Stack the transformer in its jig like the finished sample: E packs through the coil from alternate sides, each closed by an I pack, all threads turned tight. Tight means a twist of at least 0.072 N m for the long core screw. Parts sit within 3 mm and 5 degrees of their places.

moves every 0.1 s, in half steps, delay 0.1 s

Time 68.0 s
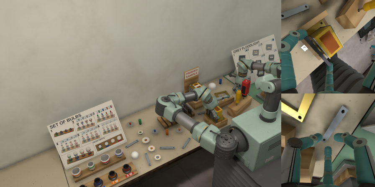C539 R647827628500600500596500529030t500477647i520512647m480511647e690751574 L585803560542586529580450534137t500612626i553475648m446476647e503737505

L450522484488500495500
L450534487485500492500
L454542488488500495500
L464546489
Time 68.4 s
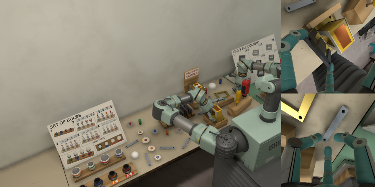C539 R647827627500600500596500529030t500477647i520512647m480511647e690751574 L577809558545587523578450538136t500612626i553476647m446476647e499740500

L473546489
R501496496 L481540491
L488534492
L494520495
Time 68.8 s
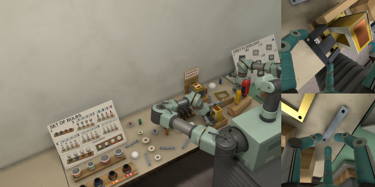C539 R647827627500600500596500529030t500477647i520512647m480511647e690751574 L574814557545587522578450538136t500612626i553477647m446476647e497745498

hold
L498502496
hold
hold
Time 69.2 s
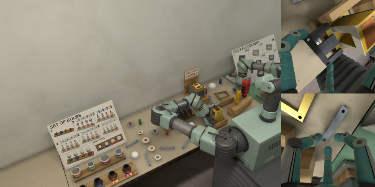C539 R647827627500600500596500529030t500477647i520512647m480511647e690751574 L574816557545587522578450538136t500612626i553477647m446476647e497746498

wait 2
L500496497500498500500
L501498499
L503498500500496500500
L506498500500496500500
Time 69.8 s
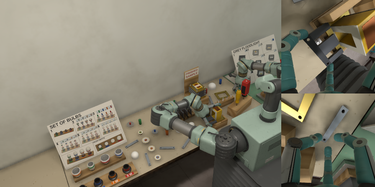C539 R647827627500600500596500529030t500477647i520512647m480511647e690751574 L574816557544587523578450539136t500612626i553476647m446476647e497746498

L509498502
L511496502
L513496504
L513496504
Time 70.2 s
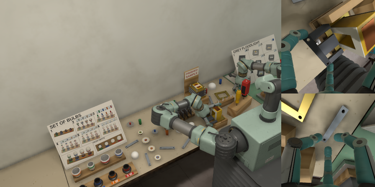C539 R647827627500600500596500529030t500477647i520512647m480511647e690751574 L575816557544587523577450540136t500612626i553476647m446476647e498746500

L513496504
L513498504
L513498504
L514498505
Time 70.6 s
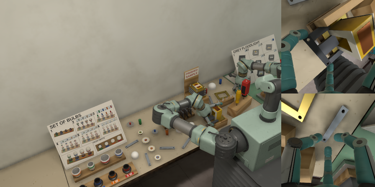C539 R647827627500600500596500529030t500477647i520512647m480511647e690751574 L577816559544587523577450540136t500612626i553476647m446476647e500746501

L514496505
L513496504
L513496504
L511496502
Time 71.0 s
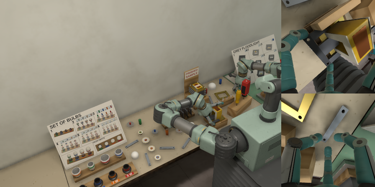C539 R647827627500600500596500529030t500477647i520512647m480511647e690751574 L580816560544587523577450540136t500612626i553476647m446476647e501747503

L510496501
hold
hold
hold
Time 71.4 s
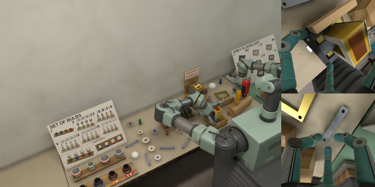C539 R647827627500600500596500529030t500477647i520512647m480511647e690751574 L581816560544587523577450540136t500612626i553476647m446476647e502747504

hold
Li511494500m490494500
Li513492499m488493499
L500498497i517490497m486492498
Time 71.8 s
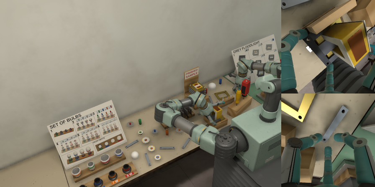C539 R647827627500600500596500529030t500477647i520512647m480511647e690751574 L581816560544587523577450540142t500612626i559472648m441473648e502747504

Li511493498m487492497
Li501496500m498495500
Li495498501m504498501
Li493499501m507499501
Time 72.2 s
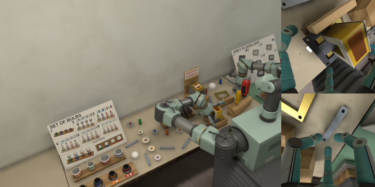C539 R647827627500600500596500529030t500477647i520512647m480511647e690751574 L581816560544587523577450540142t500612626i566465647m433465646e502747504

hold
Lm503499500
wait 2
L490494488500502500500
L482490475500504500500
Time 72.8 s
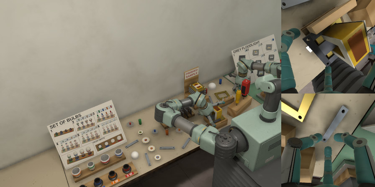C539 R647827627500600500596500529030t500477647i520512647m480511647e690751574 L581816560544587523577450540142t500612626i562465647m438464647e502747504

L495490446
L516492420
L537496412
L549496423
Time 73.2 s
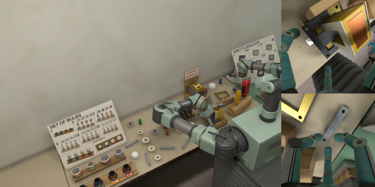C539 R647827627500600500596500529030t500477647i520512647m480511647e690751574 L582815551544587522578450539142t500612626i562465647m438464647e499746500

L552498452e516502518
L549498482e527504527
L538498503e528500528
L527496511i499501500
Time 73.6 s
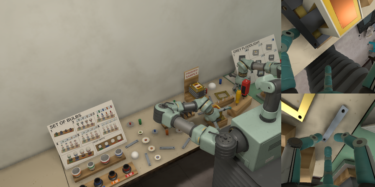C539 R647827627500600500596500529030t500477647i520512647m480511647e690751574 L589815546544587522578450539142t500612626i562464647m438464647e502746503

L517498511i498502500
L510498507501502499500i497502499
Li497503499
L504498501i497504500
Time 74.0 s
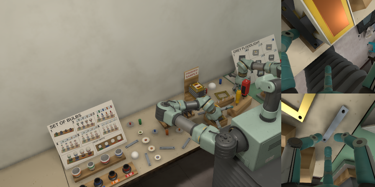C539 R647827627500600500596500529030t500477647i520512647m480511647e690751574 L591815548545587522578450538142t500612626i561464646m438464647e504746505

Li498504501
L500496497i500503502
L493496493i500503503
L487496491i500504503
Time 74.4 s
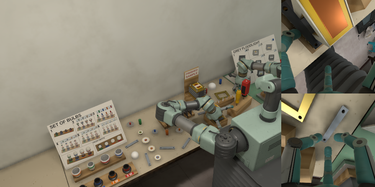C539 R647827627500600500596500529030t500477647i520512647m480511647e690751574 L591815548545587522578450538142t500612626i561466647m438464647e504746505

L487498491i501502502
Li501499500
Li501497499
Li500497498
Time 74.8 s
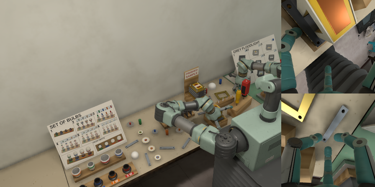C539 R647827627500600500596500529030t500477647i520512647m480511647e690751574 L590815547545586522578450538142t500612626i561467648m438464647e502746504

Li500496497
Li500498498
R500498497 Li501499499
R501506499
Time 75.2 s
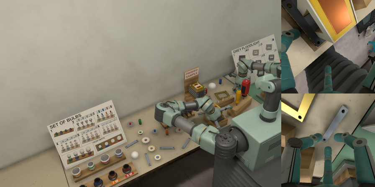C539 R647827627500600500596500529030t500477647i520512647m480511647e690751574 L590815547545586522578450538142t500612626i561464646m438464647e502746504

R503518500 Li500501501
R503526500
R501530499
R500522497
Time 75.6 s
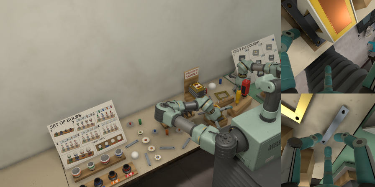C539 R647831628500600500596500529030t500477647i520512647m480511647e689753574 L590815547545586522578450538142t500612626i561465647m438464647e502746504

hold
hold
hold
Rt500505500i496498500m504498500
hold
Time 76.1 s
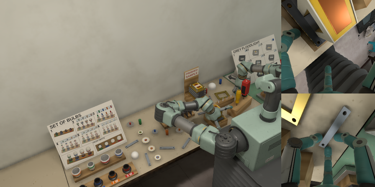C539 R647833628500600500596500529029t500477647i520511647m481511647e689754574 L590815547545586522578450538142t500612626i561465647m438464647e502746504

Rt500506500i496497500m504498500
Rt500501500i496497500m504497500
Ri495497500m505497500
Rt500500499i495496499
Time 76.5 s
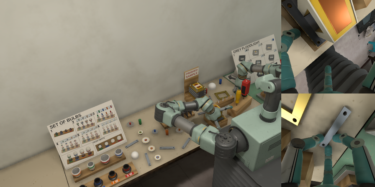C539 R647833628500600500596500529022t500480647i516510647m484510647e689754574 L590815547545586522578450538142t500612626i561465647m438464647e502746504

Ri494496499m505496499
Ri494496499m505496499
Rm501499499
Ri495496499
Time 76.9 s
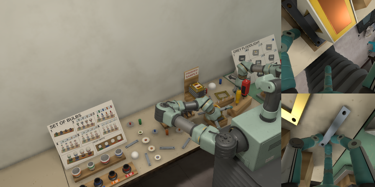C539 R647833628500600500596500529016t500479647i511507647m489507647e689754574 L590815547545586522578450538142t500612626i561465647m438464647e502746504

Ri495496499
Ri495496499
Ri494495499
Rt500507497i492494495m506496497
Rt500519491i478486483m520488486
Rt500530482i468479468m531481473
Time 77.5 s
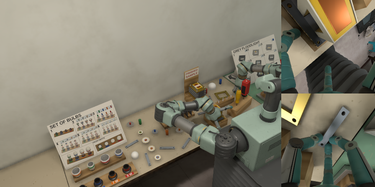C539 R647833628500600500596500529009t500480647i504506646m492506644e689754574 L590815547545586522578450538142t500612626i561465647m438464647e502746504

Rt500532480i468478466m531481470
hold
Rt500526484m530482472
Rt500526483
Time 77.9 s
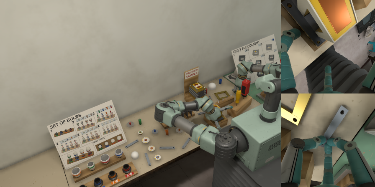C539 R647832628500600500596500529002t500485644i503504645m494504643e689754574 L590815547545586522578450538142t500612626i561465647m438464647e502746504

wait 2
R501490496 L499486499
R501474496 L497470497
R500442497 L485442492497500503500
R493410496 L471418482496500507500
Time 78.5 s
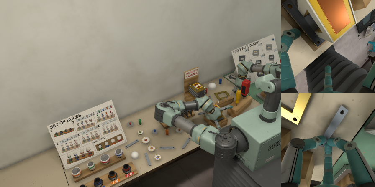C539 R647831628500600499596500529003t500485644i503504645m494504643e690752574 L589813548545587522578450538142t500612626i561465647m438464647e502744504

R471384484 L440412464492500515500
R442370471501498501500 L411420449490500520500
R403364452501496501500 L385444439487500526500
R372366435500494500500 L371468431484500529500e456428427
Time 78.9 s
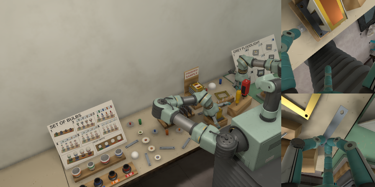C539 R643815626500600500596500529003t500485644i503504644m494504643e690743574 L580802543538590519581457540142t500612626i561465647m438464647e497731497

R355374419501492499500 L364484427483500533500
R354386408501492499500 L361492427483500533500
R368412396500490500500 L361496427483500533500
R384440386500490500500 L361496427483500533500
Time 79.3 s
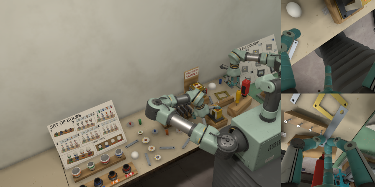C539 R622797615500600501594500533003t500485645i503504644m494504643e680733576 L559799533523597512587474543142t500612626i561465647m438464647e490722485

R405466373500490500500 L365498428483500533500
R426484362500492500500 L375498432484500532500
R448492349499492501500 L398498445487500526500
R466496339499492501500 L424498458490500520500
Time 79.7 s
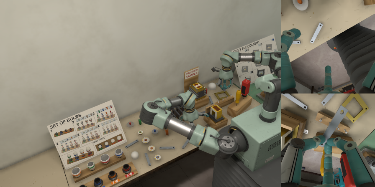C539 R606791593500600501593499538003t500485645i503504644m494504643e675731576 L537799521506600503590494544142t500612626i561465647m438464647e486718473

R485502329497490500500e492518503 L455496475
R499510326 Le503488494
R510534341499492499500
R515560365500494500500 L500498497499500501500
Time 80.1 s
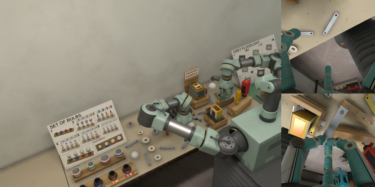C539 R604792571500600501591499541003t500484645i503504644m494504643e674733577 L531799518501600501590499544142t500612626i561465647m438464647e485716470

R513584406
R509596443
R506586473
R502566489499498501500
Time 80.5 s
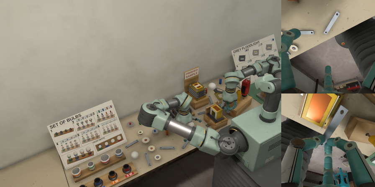C539 R605806556500600501590499543003t500484645i503504644m494504643e672743578 L531799518500600500590500544142t500612626i561465647m438464647e485715470

R503540494
hold
R501506499
hold
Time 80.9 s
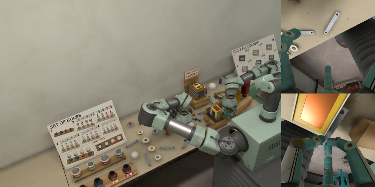C539 R606811556500600501590500544003t500484645i503504644m494504643e672746578 L531799518500600500590500544142t500612626i561465647m438464647e485715470

hold
hold
hold
hold
L501498499
R503498500 L503498500
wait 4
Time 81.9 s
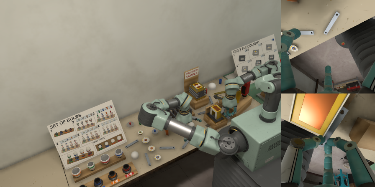C539 R606812556500600500590500544003t500484645i503504644m494504643e672746578 L531799518500600500590500544142t500612626i561465647m438464647e485715471

R498504496
R495510493
R494522492
R495528493
R498528496
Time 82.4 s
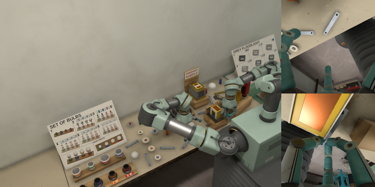C539 R605814556500600500590500544003t500484645i503504644m494504643e671748578 L531799518500600500590500544142t500612626i561465647m438464647e485715471

R501522499
R501514499
hold
hold
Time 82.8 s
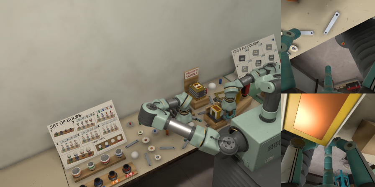C539 R605818556500600500590500544003t500484645i503504644m494504643e671750578 L531799518500600500590500544142t500612626i561465647m438464647e485715471

hold
hold
R501498499
hold
hold
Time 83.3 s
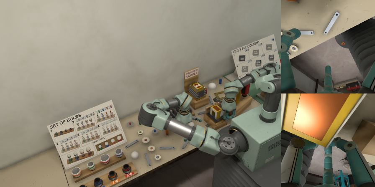C539 R605818556500600500590500544003t500484645i503504644m494504643e671750577 L531799518500600500590500544142t500612626i561465647m438464647e485715471

hold
Rt500525484i471481470m528483474
R501500499t500514491i485489485m515491487
Rt500498500i509502499m494503500
Rt500489502i521509502m482509503
Rt500487502i521509503m482509504
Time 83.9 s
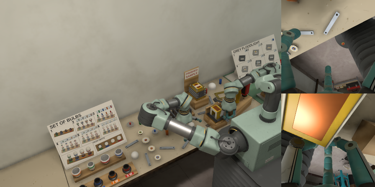C539 R605818556500600500590500544012t500483644i510506644m489506643e671750578 L531799518500600500590500544142t500612626i561465647m438464647e485715471

Rt500487503i515508503
Rt500495501
Rt500500501
Rt500502499i500501500m500501500
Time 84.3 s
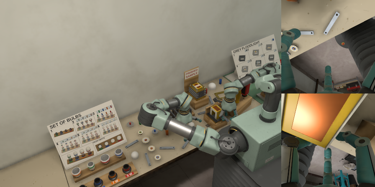C539 R605818556500600500590500544040t500471647i525513646m476513646e671750578 L531799518500600500590500544142t500612626i561465647m438464647e485715471

hold
Ri499500500
hold
R503498494
R506500487
R513502474
R521506459
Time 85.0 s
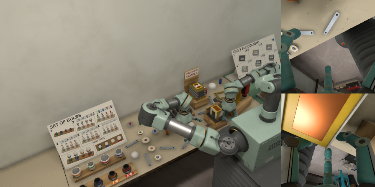C539 R605818555500600501590500544039t500473646i524513646m476514646e671751577 L531799518500600500590500544142t500612626i561465647m438464647e485715471

R529506456
R540506468
R542502490
R529500513
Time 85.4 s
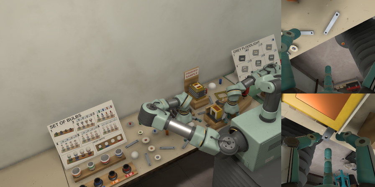C539 R609819549500600501590500544039t500473646i524513646m476514646e674752577 L531799518500600500590500544142t500612626i561465647m438464647e485715471

R511498529
R493498537
R485498540t500500501
R482498535
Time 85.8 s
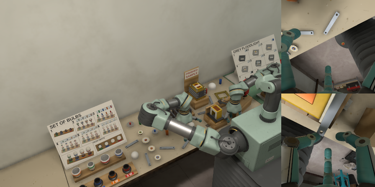C539 R611819553500600500590500544039t500473646i524513646m476514646e676751577 L531799518500600500590500544142t500612626i561465647m438464647e485715471

R484498529
R487498520500500500500
R494498513
R496496507
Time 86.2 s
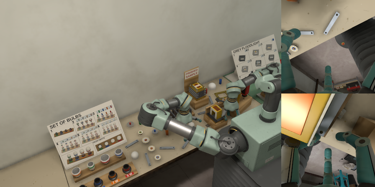C539 R609819558500600500590500544039t500473647i524513646m476514646e675750577 L531799518500600500590500544142t500612626i561465647m438464647e485715471

hold
hold
R501498496
R505498491
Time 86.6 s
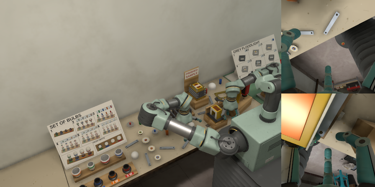C539 R608819559500600500590500544039t500473647i524513646m476514646e675750577 L531799518500600500590500544142t500612626i561465647m438464647e485715471

R508498485
Rt500501499
hold
hold
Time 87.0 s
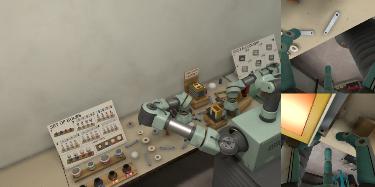C539 R609819557500600500590500544038t500474646i524513646m476514646e675751577 L531799518500600500590500544142t500612626i561465647m438464647e485715471

Rt500499500
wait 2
R501486499t500492500i506504500m494504500
R501470499t500484500i514508500m487508500
R501440499t500477500i520512500m480511500
R499412499t500475500i523513500m477513500
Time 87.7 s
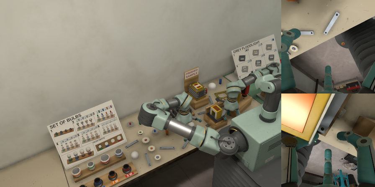C539 R609817557500600500590500544059t500462646i532518647m468519646e676748577 L531799518500600500590500544142t500612626i561465647m438464647e485715471

R486390503499500501500t500474500i524514500m476514500
R469376513497500506500t500481500i518511500m482511500
R435376530494500513500t500489500
R403382547490500520500
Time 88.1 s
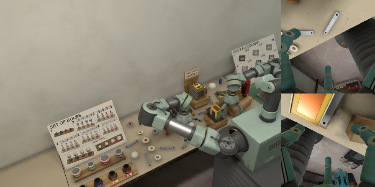C539 R607802558498600500590501544118t500433647i558534647m442534647e674738577 L531799518500600500590500544142t500612626i561465647m438464647e485715471

R374404561487500526500
R357430570484500529500m499500500
R349460576484500532500
R345482578484500532500
